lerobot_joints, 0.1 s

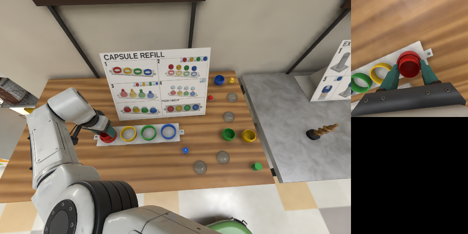R joints -66 67 83 39 -70 -76 51, 797 412 47, 0 0 -100, 42 91 0, 55. Torso joints 546. Base. Head -15 62. Camera 505 179 607, 45 -12 -88, -26 -97 0
{"j1.pos": -66.4, "j2.pos": 66.6, "j3.pos": 83.3, "j4.pos": 39.1, "j5.pos": -70.1, "j6.pos": -76.3, "j7.pos": 51.3, "grip.pos": 58, "t1.pos": 545.5, "forward.pos": 0.0, "left.pos": 0.0, "turn_left.pos": 0.0, "pan.pos": -15.0, "tilt.pos": 61.9}

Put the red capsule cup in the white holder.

{"j1.pos": -66.5, "j2.pos": 66.2, "j3.pos": 83.4, "j4.pos": 39.1, "j5.pos": -69.6, "j6.pos": -75.6, "j7.pos": 51.2, "grip.pos": 74, "t1.pos": 545.6, "forward.pos": 0.0, "left.pos": 0.0, "turn_left.pos": 0.0, "pan.pos": -15.0, "tilt.pos": 61.8}
